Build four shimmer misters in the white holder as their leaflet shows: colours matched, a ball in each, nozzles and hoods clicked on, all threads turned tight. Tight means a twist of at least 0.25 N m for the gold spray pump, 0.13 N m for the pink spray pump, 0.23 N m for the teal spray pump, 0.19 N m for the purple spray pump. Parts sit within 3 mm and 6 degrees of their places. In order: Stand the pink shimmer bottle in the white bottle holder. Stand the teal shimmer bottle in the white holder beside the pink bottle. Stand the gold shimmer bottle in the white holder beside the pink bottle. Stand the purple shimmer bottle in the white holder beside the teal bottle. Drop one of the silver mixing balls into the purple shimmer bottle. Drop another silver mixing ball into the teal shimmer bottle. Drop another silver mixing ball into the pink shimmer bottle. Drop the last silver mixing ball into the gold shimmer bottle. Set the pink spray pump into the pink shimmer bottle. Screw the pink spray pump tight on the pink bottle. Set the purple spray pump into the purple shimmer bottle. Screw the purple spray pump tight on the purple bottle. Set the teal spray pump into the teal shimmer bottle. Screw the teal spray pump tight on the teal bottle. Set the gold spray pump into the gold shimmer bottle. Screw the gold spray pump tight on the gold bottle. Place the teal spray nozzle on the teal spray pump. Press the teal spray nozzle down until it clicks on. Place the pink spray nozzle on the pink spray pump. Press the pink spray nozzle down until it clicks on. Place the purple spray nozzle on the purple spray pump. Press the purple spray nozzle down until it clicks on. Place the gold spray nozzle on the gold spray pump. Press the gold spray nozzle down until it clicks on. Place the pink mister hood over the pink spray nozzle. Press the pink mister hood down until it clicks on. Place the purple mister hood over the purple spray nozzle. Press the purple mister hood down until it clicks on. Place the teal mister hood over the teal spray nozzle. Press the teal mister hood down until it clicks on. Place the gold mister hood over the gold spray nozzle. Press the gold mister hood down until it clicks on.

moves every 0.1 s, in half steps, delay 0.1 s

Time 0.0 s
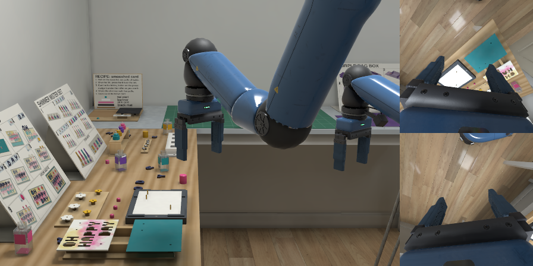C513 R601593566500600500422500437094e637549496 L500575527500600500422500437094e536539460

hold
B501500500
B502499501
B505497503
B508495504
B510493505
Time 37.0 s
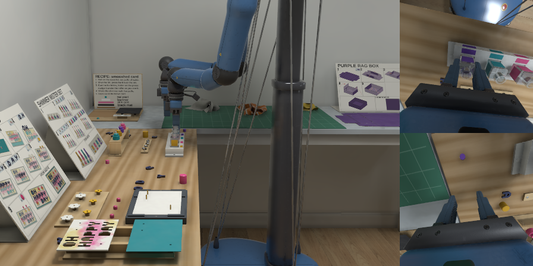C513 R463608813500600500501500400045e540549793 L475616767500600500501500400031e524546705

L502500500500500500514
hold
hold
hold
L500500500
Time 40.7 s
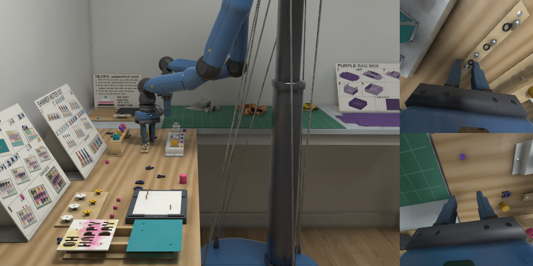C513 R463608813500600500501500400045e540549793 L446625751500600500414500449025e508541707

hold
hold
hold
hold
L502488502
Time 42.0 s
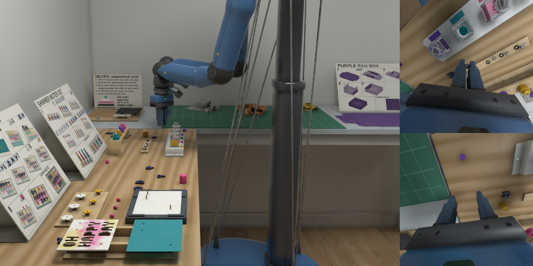C513 R463608813500600500501500400045e540549793 L462608760500600500434500425011e520545704

L556488532500474500500
L539500522500482498500
L519516510
L504518504
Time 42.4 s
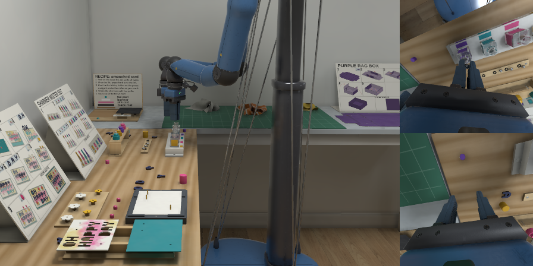C513 R463608813500600500501500400045e540549793 L475605767500600500451499413011e524546704

L500508500
hold
hold
hold
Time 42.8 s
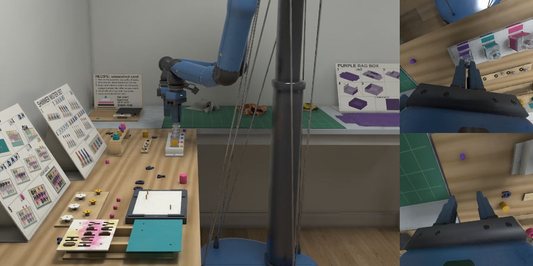C513 R463608813500600500501500400045e540549793 L475607767500600500451500413011e524546704

L500500500500500500514
hold
hold
hold
hold
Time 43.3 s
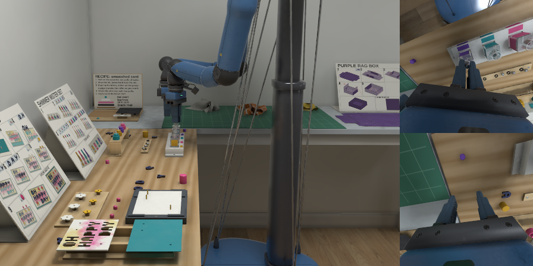C513 R463608813500600500501500400045e540549793 L475607767500600500451500413022e524546705

hold
L496492496
L489482489
L469482473500494500500
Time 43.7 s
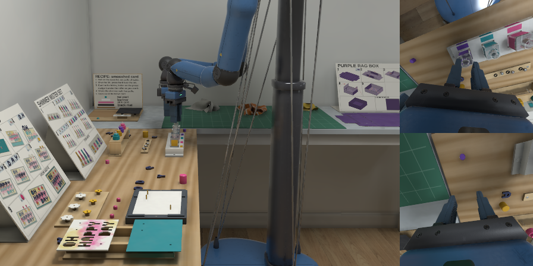C513 R463608813500600500501500400045e540549793 L474605766500600500451500413025e524546704

L444492452500484500500
L429504437500476500500
L426516434500474500500
L427528436500476500500
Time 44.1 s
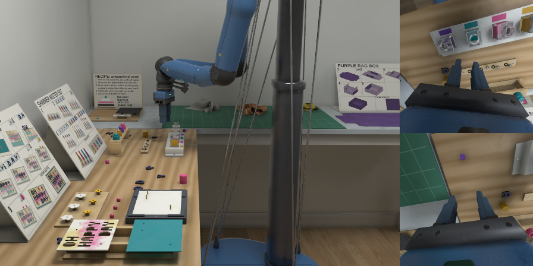C513 R463608813500600500501500400045e540549793 L460606754501600500466500406025e520546702

L431542439500476502500
L444556450500478502500
L466568467498482500500
L482564486498488502500
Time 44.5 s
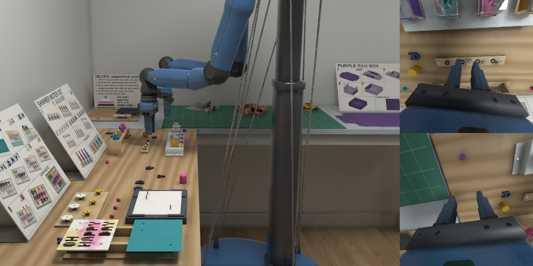C513 R463608813500600500501500400045e540549793 L448616744501600500480501402025e515545701

L494546497
L500526500
L502510500500500500500
hold
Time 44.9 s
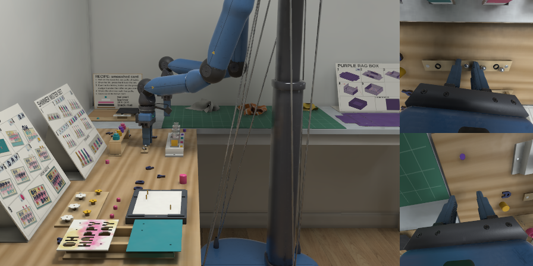C513 R463608813500600500501500400045e540549793 L447625743500600500484500401025e512543703

hold
L500500500500500500484
hold
hold
hold
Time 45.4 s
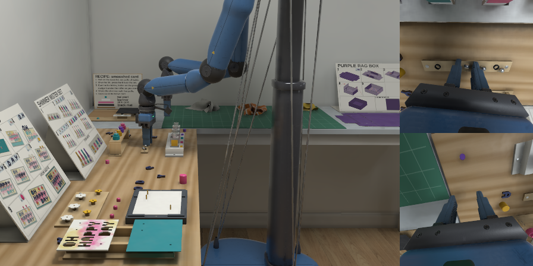C513 R463608813500600500501500400045e540549793 L447625743500600500484500401015e512543703

hold
hold
L504486502
L512462503500498500497
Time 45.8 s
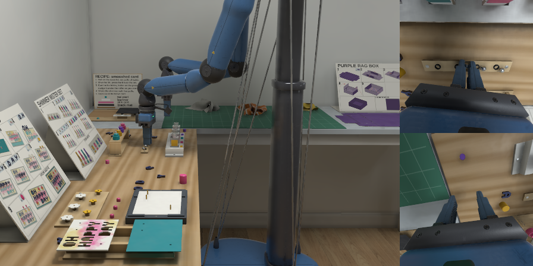C513 R463608813500600500501500400045e540549793 L447624743500600500484500401011e512544702

L531444509500494500500
L556436516500488500500
L575438522500484500500
L587444525500484500500
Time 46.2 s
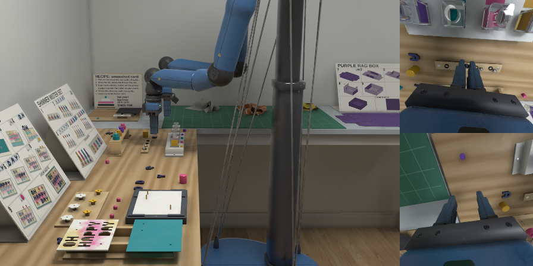C513 R463608813500600500501500400045e540549793 L458611746500600500492500400011e522547698

L585458525500486500500
L575474522500488498500
L554492516500492498500
L529512509
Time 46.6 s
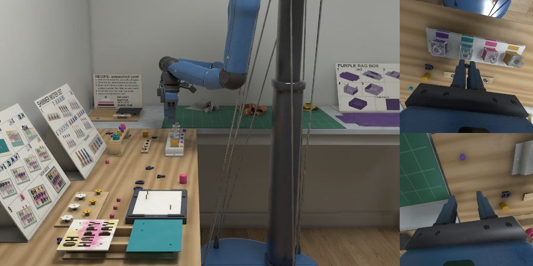C513 R463608813500600500501500400045e540549793 L474604750499600500500500400011e531548694

L510520503
hold
hold
hold
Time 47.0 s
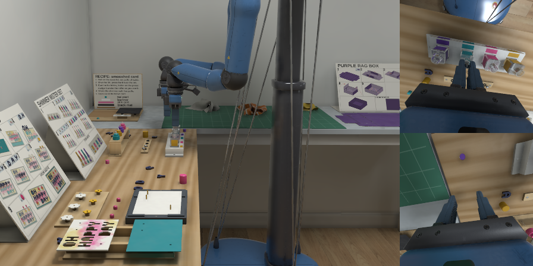C513 R463608813500600500501500400045e540549793 L475607751500600500501500400011e531548694

hold
L500500500500498500515
hold
hold
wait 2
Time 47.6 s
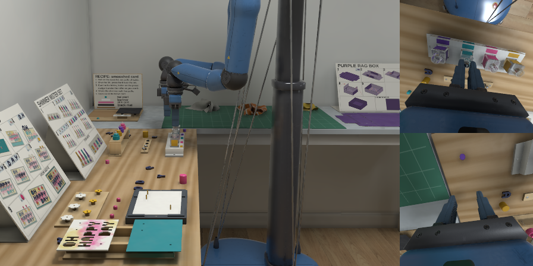C513 R463608813500600500501500400045e540549793 L475607751500600500502500400025e531548694

hold
L498494498
L489486493
L470488483
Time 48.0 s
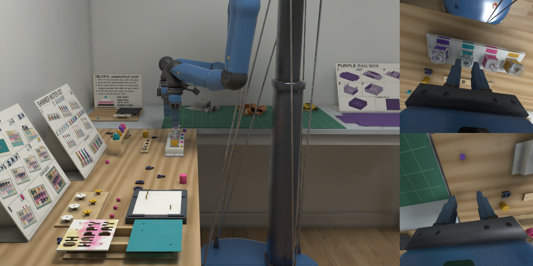C513 R463608813500600500501500400045e540549793 L475606750500600500501500400026e531548694

L444500468
L427514456
L420524452
L422534452
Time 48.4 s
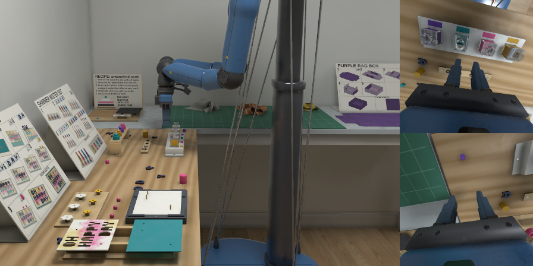C513 R463608813500600500501500400045e540549793 L461607743500600500502500400026e525547696

L425542454
L440550464
L461554478
L481552488
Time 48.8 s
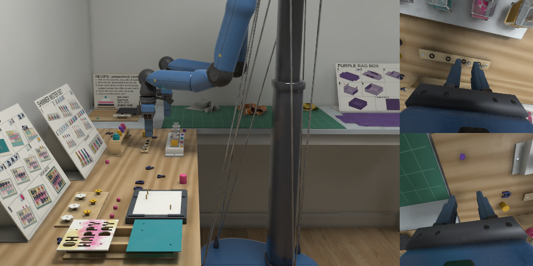C513 R463608813500600500501500400045e540549793 L447617734501600500502500400026e516545698

L493540495
L500524500
hold
hold
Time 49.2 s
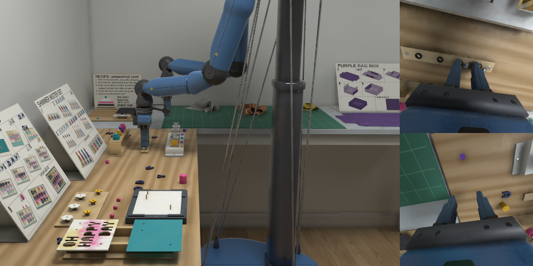C513 R463608813500600500501500400045e540549793 L445625733500600500502500400026e514545699

hold
hold
L500500500500500500483
hold
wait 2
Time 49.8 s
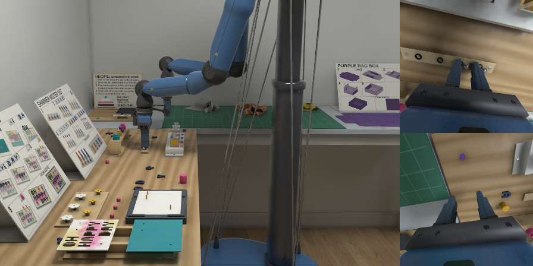C513 R463608813500600500501500400045e540549793 L445625733500600500501500400012e514545699

hold
hold
L504486500500500500497
L512462501
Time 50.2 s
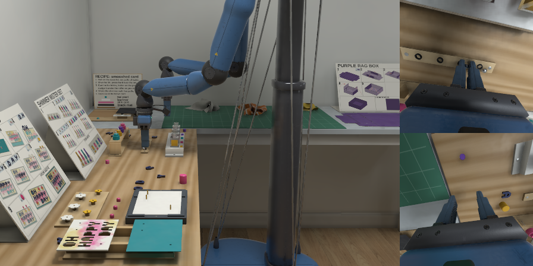C513 R463608813500600500501500400045e540549793 L445624733500600500502500400011e515545698

L532444501
L561436501
L581438503
L593444504
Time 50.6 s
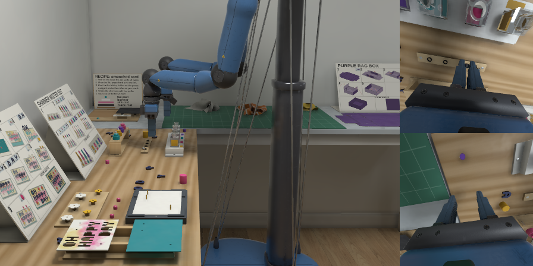C513 R463608813500600500501500400045e540549793 L457611734499600500502500400011e526548693

L591458504
L581474503
L559494502
L530514501
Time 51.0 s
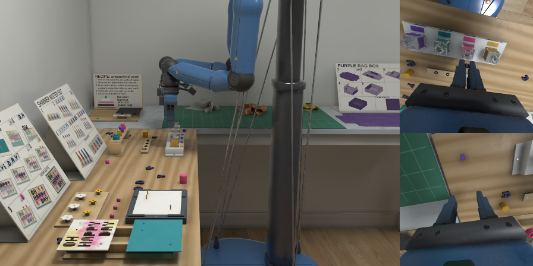C513 R463608813500600500501500400045e540549793 L474604734499600500501500400011e538549687

L510518501
L504510500
hold
hold
